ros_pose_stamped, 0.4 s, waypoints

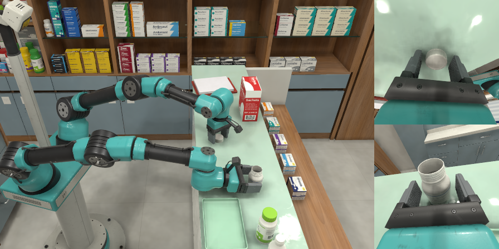R 992 -120 46, 93 35 -13, 36 -93 0, 76. L 809 118 17, 0 -1 -100, -62 -78 1, 61. Camera 993 -976 903, -23 77 -60, 96 28 0
right_pose: {position: {x: 0.9922, y: -0.1199, z: 0.0460}, orientation: {x: -0.741, y: -0.137, z: -0.647, w: 0.118}}
right_gripper: {position: 0.0761}
left_pose: {position: {x: 0.8094, y: 0.1176, z: 0.0168}, orientation: {x: 0.944, y: -0.331, z: 0.000, w: 0.003}}
left_gripper: {position: 0.0610}

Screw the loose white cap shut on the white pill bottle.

right_pose: {position: {x: 0.9919, y: -0.1203, z: 0.0454}, orientation: {x: -0.739, y: -0.136, z: -0.649, w: 0.118}}
right_gripper: {position: 0.0733}
left_pose: {position: {x: 0.8097, y: 0.1174, z: 0.0158}, orientation: {x: 0.944, y: -0.331, z: 0.000, w: 0.003}}
